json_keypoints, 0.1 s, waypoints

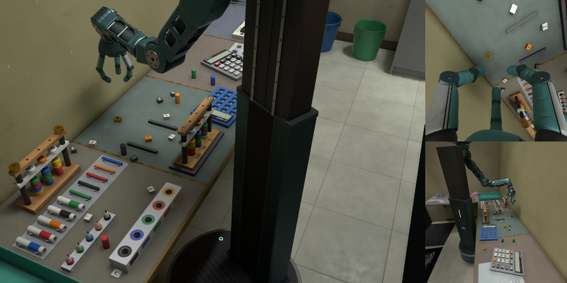R 140 -514 210, 0 2 -100, 51 86 1, 48, tips 0 -32 152, 28 16 152, -28 16 152. Base. Camera 654 757 1008, -45 -63 -63, -81 59 0
{"arm": {"points": [140.3, -516.0, 330.1, 122.3, -543.6, 209.8, 157.1, -484.7, 210.5], "thumb": [0.0, -32.3, 152.4], "index": [28.2, 16.3, 152.4], "middle": [-28.4, 16.4, 152.2]}, "base": [0.0, 0.0, 0.000]}

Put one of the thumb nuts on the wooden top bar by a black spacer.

{"arm": {"points": [153.6, -544.1, 310.9, 135.8, -573.3, 190.9, 170.6, -514.1, 191.0], "thumb": [0.0, -32.1, 152.4], "index": [28.4, 16.5, 152.5], "middle": [-28.8, 15.9, 152.2]}, "base": [0.5, 0.0, -0.001]}
